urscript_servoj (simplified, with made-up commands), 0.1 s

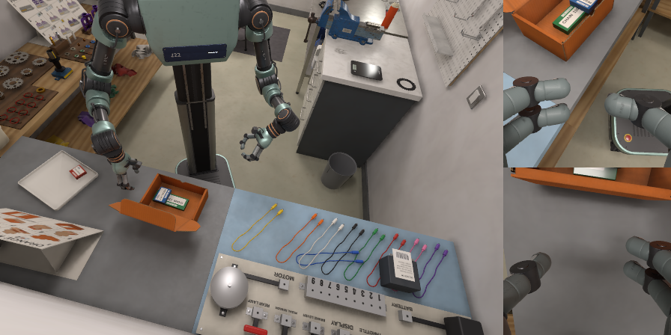R joints -13 30 112 34 -92 33, 362 -334 966, 4 9 -99, 93 -38 1, 64, tips 0 -40 146, 12 41 147, -12 40 146. L joints -3 16 111 64 -96 15, 398 124 1070, 2 -75 -67, -100 0 -3, 26, tips 0 22 129, 12 -21 131, -12 -21 131. Torso joints 921. Base. Camera 1003 -99 1914, -51 24 -83, 28 96 10
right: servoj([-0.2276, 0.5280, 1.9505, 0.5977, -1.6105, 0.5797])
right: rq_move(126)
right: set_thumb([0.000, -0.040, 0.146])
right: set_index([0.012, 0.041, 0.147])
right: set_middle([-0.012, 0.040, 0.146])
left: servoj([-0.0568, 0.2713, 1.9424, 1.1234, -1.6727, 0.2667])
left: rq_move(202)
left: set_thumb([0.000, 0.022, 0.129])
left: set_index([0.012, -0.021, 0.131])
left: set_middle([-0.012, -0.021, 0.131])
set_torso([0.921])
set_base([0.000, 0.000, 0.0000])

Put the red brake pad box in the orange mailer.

right: servoj([-0.3807, 0.8278, 1.9385, 0.8517, -1.3942, 0.4909])
right: rq_move(112)
right: set_thumb([0.000, -0.044, 0.146])
right: set_index([0.012, 0.043, 0.147])
right: set_middle([-0.012, 0.043, 0.147])
left: servoj([-0.0549, 0.2703, 1.9405, 1.1214, -1.6736, 0.2664])
left: set_thumb([0.000, 0.023, 0.130])
set_base([0.000, 0.000, 0.0006])
